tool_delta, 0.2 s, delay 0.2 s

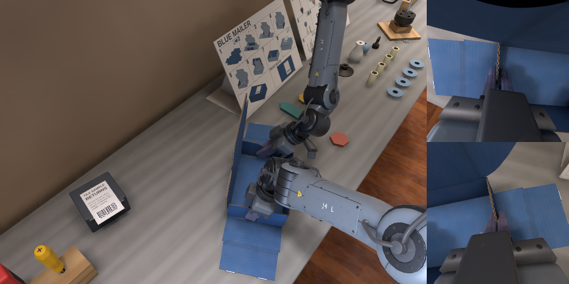R 153 807 663, -59 79 15, 23 -1 97, 6. L 102 798 438, -23 97 6, 27 0 96, 14. Base. Camera 1625, -1 75 66, 100 1 0

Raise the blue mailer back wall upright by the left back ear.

R497501507498503500494 L500478430499492498500
